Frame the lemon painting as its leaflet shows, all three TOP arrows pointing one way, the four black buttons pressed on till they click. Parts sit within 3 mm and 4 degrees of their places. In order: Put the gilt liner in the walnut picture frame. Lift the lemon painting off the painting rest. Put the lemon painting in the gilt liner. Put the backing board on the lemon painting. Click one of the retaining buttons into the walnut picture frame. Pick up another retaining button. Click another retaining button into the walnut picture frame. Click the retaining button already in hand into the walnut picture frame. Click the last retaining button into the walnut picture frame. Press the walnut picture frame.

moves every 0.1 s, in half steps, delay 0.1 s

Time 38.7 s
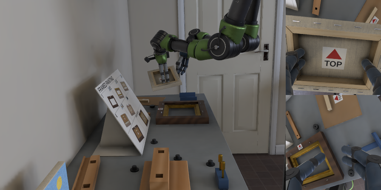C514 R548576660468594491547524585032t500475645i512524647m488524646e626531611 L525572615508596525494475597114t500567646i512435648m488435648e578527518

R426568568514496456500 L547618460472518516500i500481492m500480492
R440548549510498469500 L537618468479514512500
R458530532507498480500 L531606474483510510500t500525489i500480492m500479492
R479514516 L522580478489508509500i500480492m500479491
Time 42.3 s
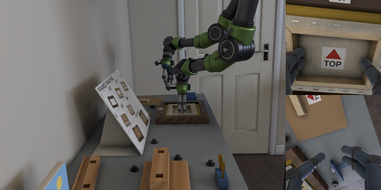C514 R534591676501600499549500587032t500475645i512524647m488524646e602520631 L545613604495600501512500599114t500565647i512434647m488434647e587530515

hold
Lt500508496i500496497m500496497
Lt500501498i500502499m500502499
L501498497t500499499i500503500m500504500
L501498497t500496499i500506500m500506500
Lt500498500i500501500m500502500
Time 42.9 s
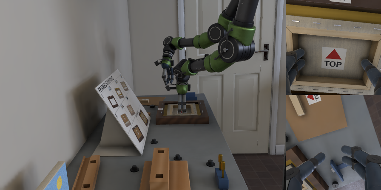C514 R534591676501600499549500587032t500475645i512524647m488524646e602520631 L545613603495600500512500599113t500566645i512435646m488436646e587530515

Lt500485502i500511502m500511502
Lt500497500i500502500m500502500
Lt500489501i500509501m500509501
Lt500504499i500498499m500498499
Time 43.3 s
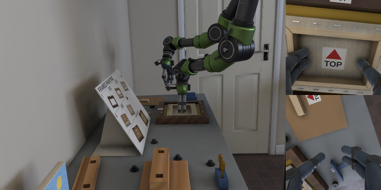C514 R534591676501600499549500587032t500475645i512524647m488524646e602520631 L545613603495600500512501599096t500556646i512443648m488443647e587530515

hold
Lt500506499
Lm500498500
hold
